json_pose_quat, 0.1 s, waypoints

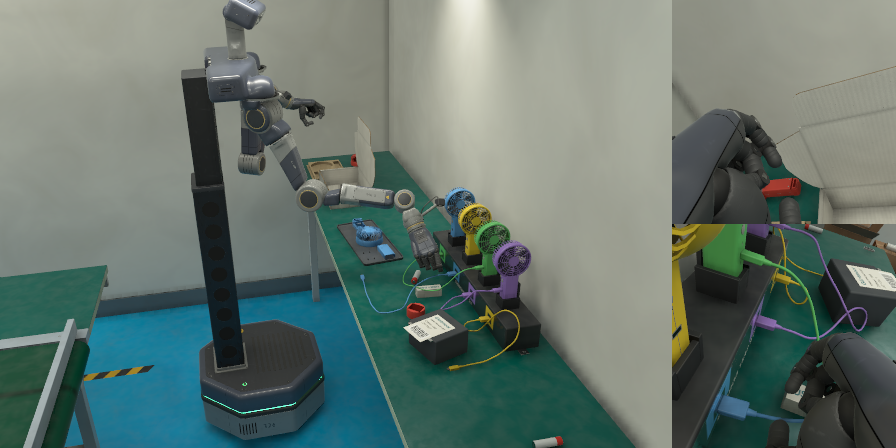R 560 -545 64, 36 -9 -93, -14 -99 4, 14, tips 17 26 106, 17 67 108, 6 43 74, -10 41 65, -21 39 60. L 351 349 305, 44 -16 -89, -87 -34 -36, 17, tips 17 -25 106, 17 -70 108, 6 -44 74, -10 -41 66, -21 -39 60. Base. Camera -84 -2174 1051, 17 89 -43, 98 -21 -4
{"right": {"position": [0.560, -0.545, 0.064], "rotation": [0.034, 0.980, -0.064, 0.187], "gripper": 0.014, "thumb": [0.017, 0.026, 0.106], "index": [0.017, 0.067, 0.108], "middle": [0.006, 0.043, 0.074], "ring": [-0.010, 0.041, 0.065], "little": [-0.021, 0.039, 0.060]}, "left": {"position": [0.351, 0.349, 0.305], "rotation": [0.064, -0.786, 0.569, -0.231], "gripper": 0.017, "thumb": [0.017, -0.025, 0.106], "index": [0.017, -0.070, 0.108], "middle": [0.006, -0.044, 0.074], "ring": [-0.010, -0.041, 0.066], "little": [-0.021, -0.039, 0.060]}, "base": [0.000, 0.000, 0.000]}

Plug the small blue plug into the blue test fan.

{"right": {"position": [0.530, -0.539, 0.081], "rotation": [0.006, 0.981, -0.021, 0.194], "gripper": 0.006, "thumb": [0.017, 0.029, 0.106], "index": [0.018, 0.063, 0.107], "middle": [0.006, 0.044, 0.074], "ring": [-0.010, 0.040, 0.065], "little": [-0.021, 0.040, 0.059]}, "left": {"rotation": [0.066, -0.788, 0.566, -0.232], "gripper": 0.018, "middle": [0.006, -0.044, 0.073], "ring": [-0.010, -0.040, 0.066]}, "base": [0.000, 0.001, 0.000]}
